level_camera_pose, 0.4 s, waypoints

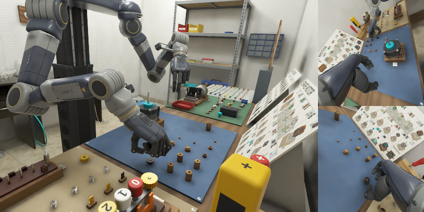R -6 303 451, 1 100 4, 99 0 -13, 21, tips 16 22 106, 17 72 108, 6 44 74, -10 40 66, -21 39 60. L 84 175 802, 0 100 0, -4 0 100, 48, tips 15 -15 124, 24 -78 126, 7 -78 125, -9 -40 66, -21 -39 59. Base. Camera 332, 2 32 95, 100 -6 0
R498576363501600504599500487021t500500500i500500500m500500500r500500500l500500500 L521544450500600500496500600048t500500500i500500500m500500500r500500500l500500500 B500500500

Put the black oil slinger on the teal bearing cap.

L521545450500600500496500600048
